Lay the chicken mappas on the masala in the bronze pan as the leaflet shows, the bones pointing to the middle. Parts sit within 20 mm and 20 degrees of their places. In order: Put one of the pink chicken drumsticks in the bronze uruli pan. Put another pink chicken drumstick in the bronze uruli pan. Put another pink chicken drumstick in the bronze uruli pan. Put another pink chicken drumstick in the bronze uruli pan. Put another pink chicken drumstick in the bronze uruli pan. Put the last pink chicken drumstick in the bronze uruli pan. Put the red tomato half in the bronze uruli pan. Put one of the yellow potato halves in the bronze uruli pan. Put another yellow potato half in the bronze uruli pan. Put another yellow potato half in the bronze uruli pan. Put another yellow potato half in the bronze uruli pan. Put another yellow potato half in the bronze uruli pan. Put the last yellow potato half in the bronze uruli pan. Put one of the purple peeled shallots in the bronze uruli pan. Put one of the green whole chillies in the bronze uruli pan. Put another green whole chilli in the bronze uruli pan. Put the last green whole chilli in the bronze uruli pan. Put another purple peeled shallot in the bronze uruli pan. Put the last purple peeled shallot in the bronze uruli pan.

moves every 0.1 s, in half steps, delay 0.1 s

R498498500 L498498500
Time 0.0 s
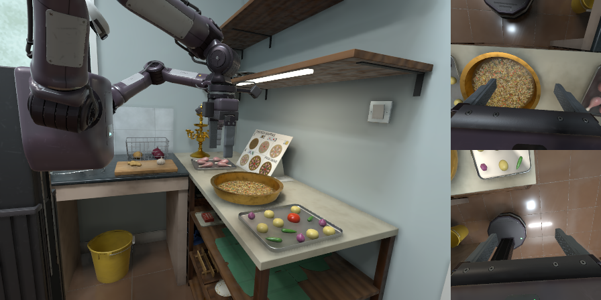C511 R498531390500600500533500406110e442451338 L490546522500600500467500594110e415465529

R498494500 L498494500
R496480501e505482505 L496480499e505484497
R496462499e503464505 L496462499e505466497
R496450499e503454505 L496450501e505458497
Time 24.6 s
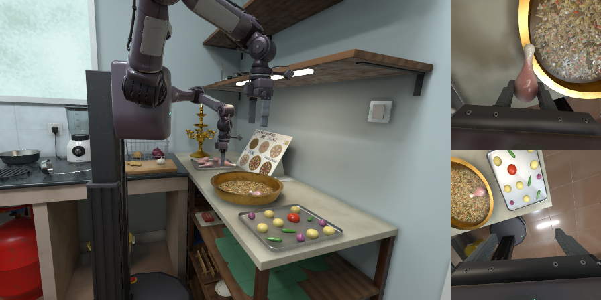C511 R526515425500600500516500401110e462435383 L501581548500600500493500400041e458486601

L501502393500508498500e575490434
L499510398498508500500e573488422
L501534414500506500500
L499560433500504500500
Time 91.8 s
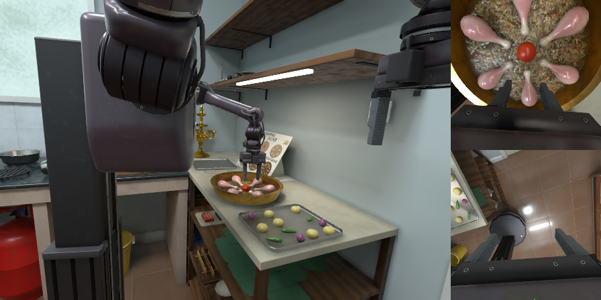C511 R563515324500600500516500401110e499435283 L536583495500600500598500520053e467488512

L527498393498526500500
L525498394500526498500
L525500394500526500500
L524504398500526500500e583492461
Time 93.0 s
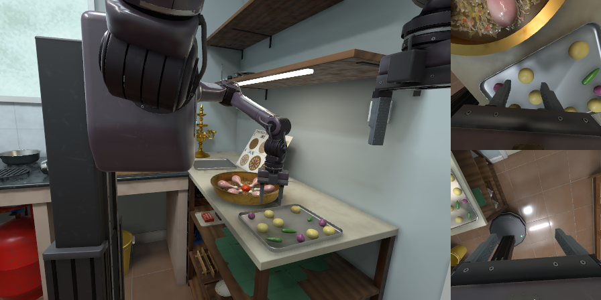C511 R563515324500600500516500401110e499435283 L548591451499600500598500481056e502488498

hold
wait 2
L498500502
hold
hold
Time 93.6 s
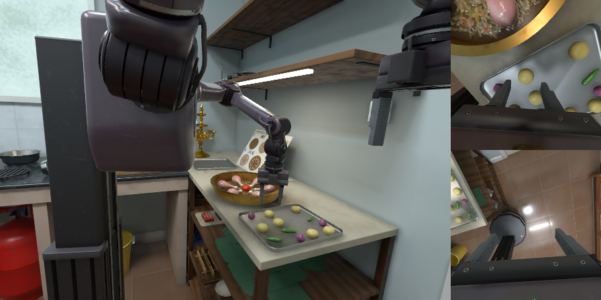C511 R564515324500600500516500401110e499435283 L548591451500600500598500481056e501488498

hold
L498518498
L498538498
L498546500
L498544500500500500497
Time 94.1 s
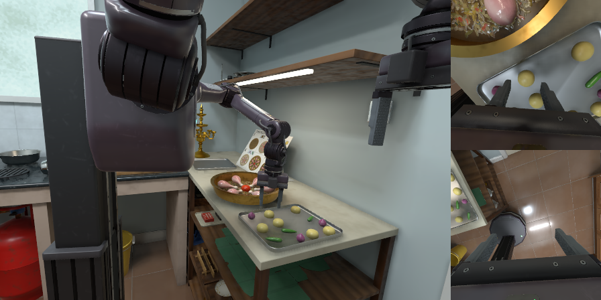C511 R563515324500600500516500401110e499435283 L548595451499600500598500482056e502490497

L498534500502500498496
L498522500
L498510498500500500500
hold
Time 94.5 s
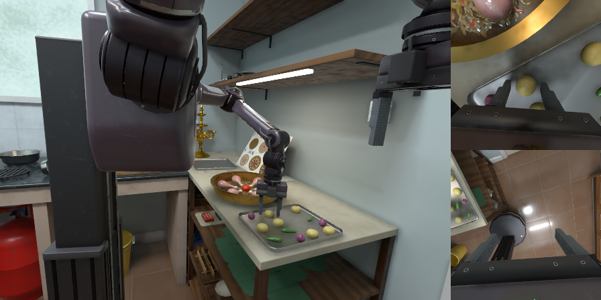C511 R564515324500600500516500401110e499435283 L548603451500600500598500482056e504494496

L498498500500500500497
hold
L498498500500500500497
hold
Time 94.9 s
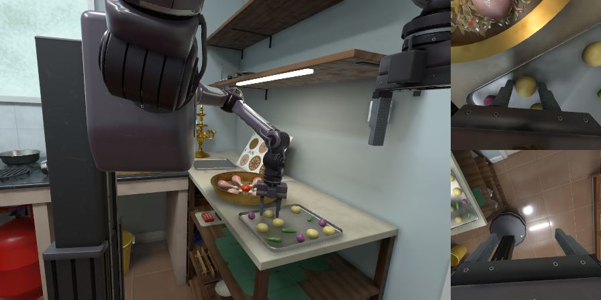C511 R564515324500600500516500401110e499435283 L548604451500600500598500482048e504494496

L498498498500500500497
hold
L498498500500500500497
hold
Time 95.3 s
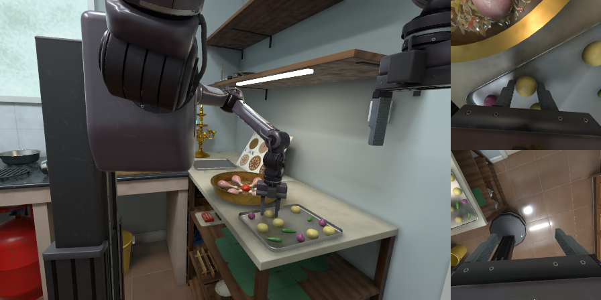C511 R564515324500600500516500401110e499435283 L548603451500600500598500482042e504494496

L498498500500500500497
hold
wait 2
L498486500
L498470500
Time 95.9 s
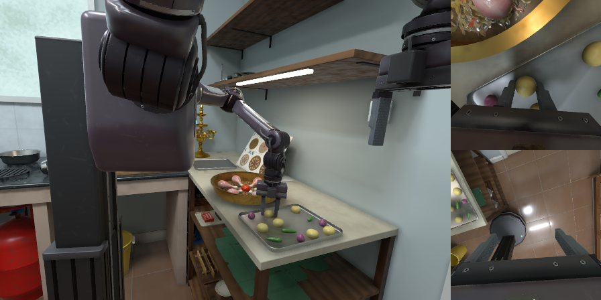C511 R564515324500600500516500401110e499435283 L548603451499600500598501482039e504494496

L498454498
L498450498e495472503
L498466500
hold
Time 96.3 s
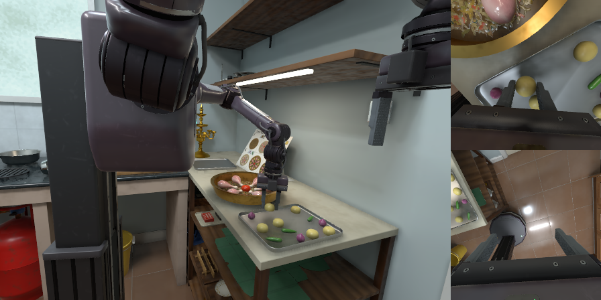C511 R563515324500600500516500401110e499435283 L548595451500600500598500482039e503490497

L498498500
hold
L498496500
L495482503
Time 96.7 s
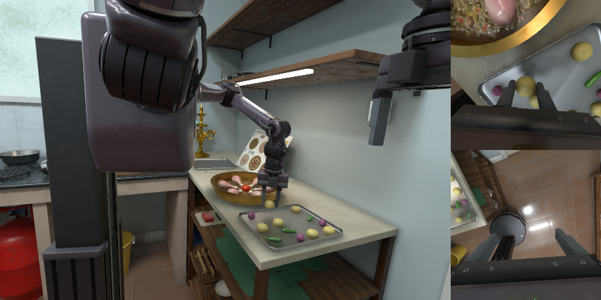C511 R564515324500600500516500401110e499435283 L548593451499600500598501482039e502489497

L489466513
L478458530500506498500
L465458545500512498500
L452470560500518500500
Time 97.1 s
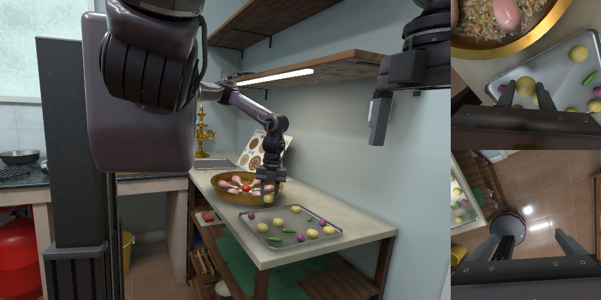C511 R564515324500600500516500401110e499435283 L546587454500600500598500480039e497486500

L446486572500520502500
L443500576500522502500
L446512572500522500500
L454536560500518500500e442514517
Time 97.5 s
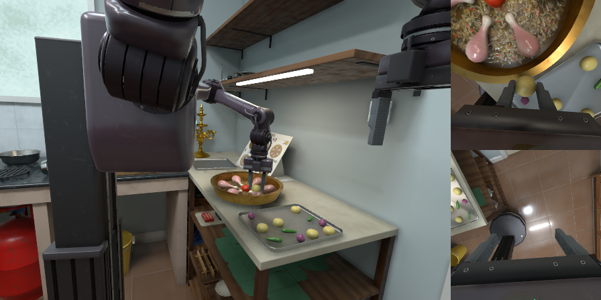C511 R563515324500600500516500401110e499435283 L535584469500600500594500466039e480486509

L463558545500512500500e465518510
L478560528e489520505
L489554513e506516499
L496536501e514510497
